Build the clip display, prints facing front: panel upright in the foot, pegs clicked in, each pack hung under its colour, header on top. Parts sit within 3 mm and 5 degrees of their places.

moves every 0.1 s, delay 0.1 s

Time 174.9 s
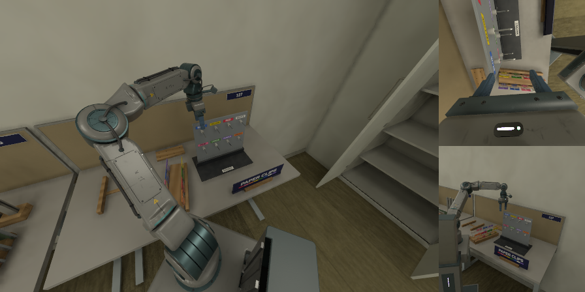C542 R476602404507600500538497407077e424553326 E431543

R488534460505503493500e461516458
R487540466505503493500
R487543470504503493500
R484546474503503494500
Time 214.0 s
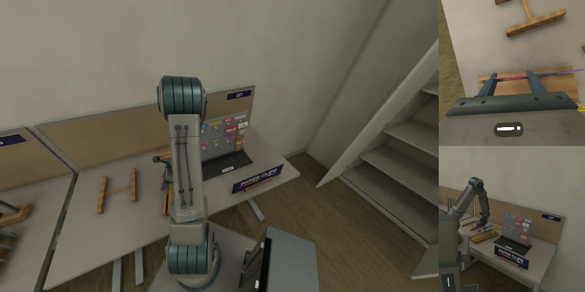C542 R426664360447585493487500599064e476536332 E431543

R507483503503512487500
R509484504504511487500
R510483504504510488500
R510482504504510489500
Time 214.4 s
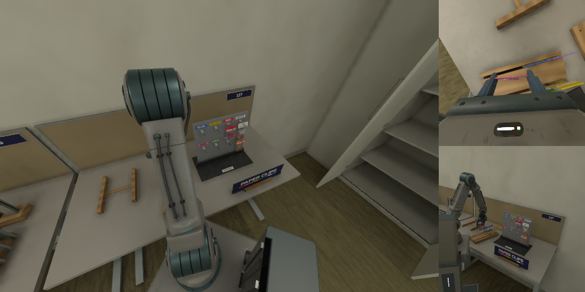C542 R429656362464593505503496600064e469528317 E431543

R512481504504510491500
R513481504505509491500
R515479505505509492500
R517476506506510493500
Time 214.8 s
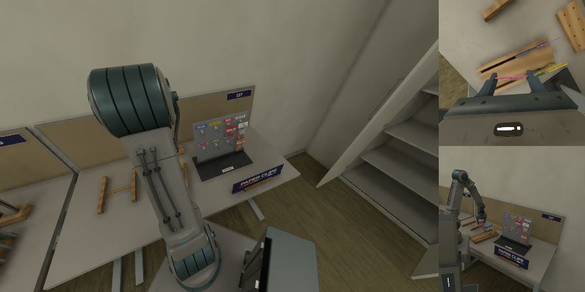C542 R434648364477596515515488598064e467524304 E431543

R522471508507512495500
R527467509508513497500
R534464511509514501500
R538464513510514506500
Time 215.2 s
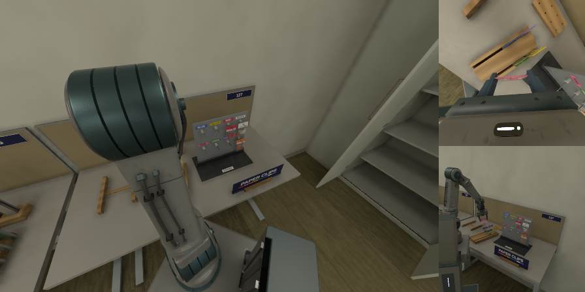C542 R444635367486595528531477592064e473521291 E431543

R538469514508513510500
R534476514506512513500
R529484514505510515500
R526491513504509514500
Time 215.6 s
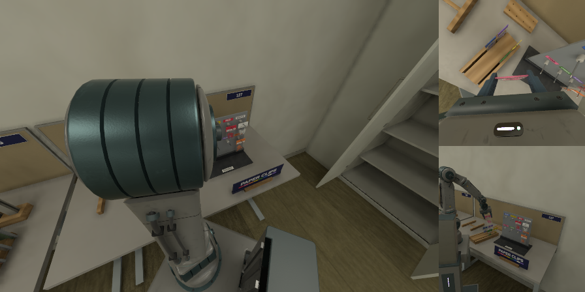C542 R459623373479588542552474582064e483520278 E431543

R523497512502508513500
R519502512501507512500
R517505513500507511500
R517508513500507511500
